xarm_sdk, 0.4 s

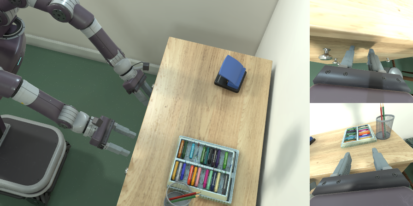R 669 -187 263, 95 -3 -30, -3 -100 0, 60. L 672 109 108, 71 -24 -66, -18 -97 16, 39. Camera 825 -794 1490, -8 54 -84, 97 24 7
right.set_servo_cartesian([668.8, -187.0, 263.2, 179.7, -72.4, -1.2])
right.set_gripper_position(543)
left.set_servo_cartesian([671.5, 108.8, 107.7, 166.1, -47.0, -0.2])
left.set_gripper_position(356)

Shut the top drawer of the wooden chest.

right.set_servo_cartesian([669.9, -186.9, 262.5, 179.7, -72.5, -1.2])
left.set_servo_cartesian([651.8, 108.7, 112.7, 166.8, -44.6, -1.9])
left.set_gripper_position(362)
